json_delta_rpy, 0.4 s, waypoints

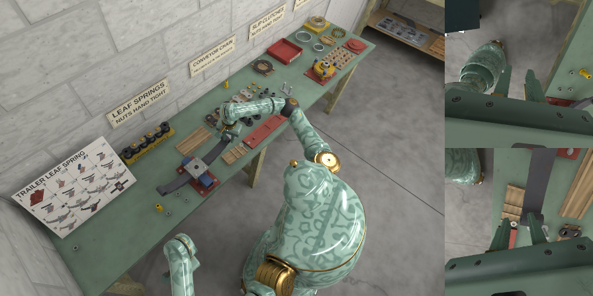R 536 -243 187, 0 0 -100, 99 15 0, 31. L 383 328 245, 0 0 -100, 96 -28 0, 27. Base. Camera 198 398 1268, 27 -46 -85, -86 -50 0

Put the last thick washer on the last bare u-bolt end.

{"right": {"position": {"x": -23.6, "y": -87.3, "z": -33.4}, "rotation": {"roll": -0.1, "pitch": 0.6, "yaw": -15.7}}, "left": {"position": {"x": -0.1, "y": -0.2, "z": 0.1}, "rotation": {"roll": 0.1, "pitch": 0.0, "yaw": 0.0}}, "base": {"forward": 0.1, "left": 0.0, "turn_left": 0.0}}
